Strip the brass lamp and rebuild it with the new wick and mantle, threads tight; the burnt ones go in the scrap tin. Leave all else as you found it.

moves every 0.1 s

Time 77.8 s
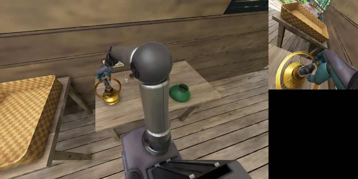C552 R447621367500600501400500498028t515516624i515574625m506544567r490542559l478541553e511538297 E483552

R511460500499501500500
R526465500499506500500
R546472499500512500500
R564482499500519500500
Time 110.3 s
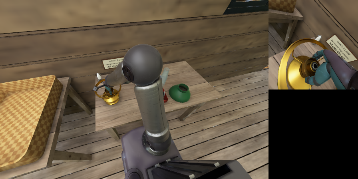C552 R447654367501600500442500581066t516506625i524587626m507587625r490543556l478542551e505539298 E483552

R503500500500472500500e547506540
R503500500500471500500
R503500500499470501500e552516544
R502500500499467501500t500547488
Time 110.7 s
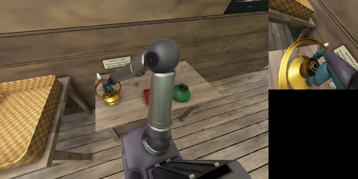C552 R447654367501600501418500558066t516506625i524587626m507588625r490543556l478542551e521542311 E483552

R502500500499462501500
R502499500499456501500
R503499501499452501500
R503499501499450501500t503546489i498479498m499476495
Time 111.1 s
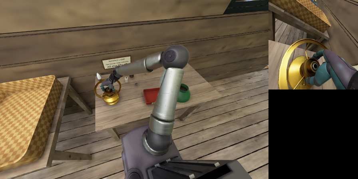C552 R447654367500600500401500511066t514506624i524587626m507588625r490543556l478542551e539554329 E483552

R502499501500449501500
R502499501500448500500
R502499501500447500500
R502499501500446500500e482549535
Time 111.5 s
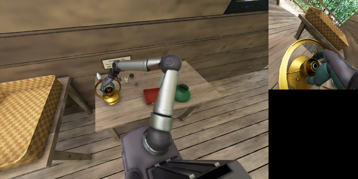C552 R447654367500600501412500453066t514506625i524587626m506588625r490543556l478542551e545572343 E483552

R502499501499446500500
R502499501499448500500
R501499500500452500500
R501499500500459500500
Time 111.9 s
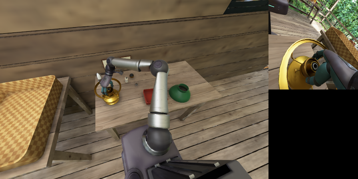C552 R447654367499600500453500412066t514506625i524587626m506588625r490543556l478542551e535585352 E483552

R501499500500467499500
R501499500500477499500t504545489
R501499500500486499500
R501499500500494500500
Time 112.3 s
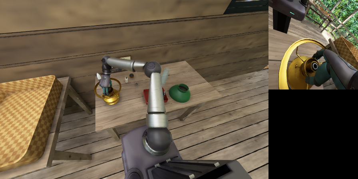C552 R447654367500600500477500403066t515506625i523587626m506588625r490543556l478542551e527589353 E483552

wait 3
Rt501526497i499488500m500486498
Rt500502500i500499500m500499500
R502499500500499500500t500498500i500502500m500502500
R502499500500500500500t500496500i500504500m500504500
